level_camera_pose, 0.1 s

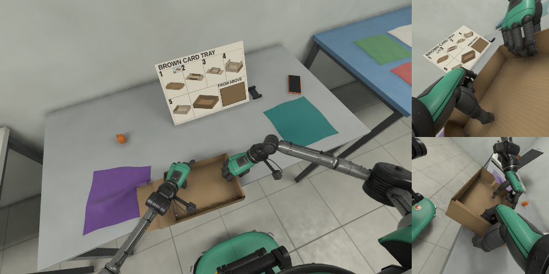R 92 772 267, -6 100 -2, -95 -6 -30, 35, tips 15 21 124, 21 72 126, 4 72 125, -12 73 122, -28 74 109. L -100 765 283, 14 93 35, -32 37 -87, 65, tips 16 8 122, 15 -99 125, 6 -44 74, -10 -40 66, -21 -39 59. Base. Camera 1601, -3 86 51, 100 4 0
R523693317494600498405494470035t500500500i500500500m500500500r500500500l500500500 L475691321514593535468537413065t500500500i500500500m500500500r500500500l500500500 B500500500

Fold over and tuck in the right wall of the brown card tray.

R523693317494600498405494470036r500501500 L474693320514593535467537413050t495499500i501508502l500500499
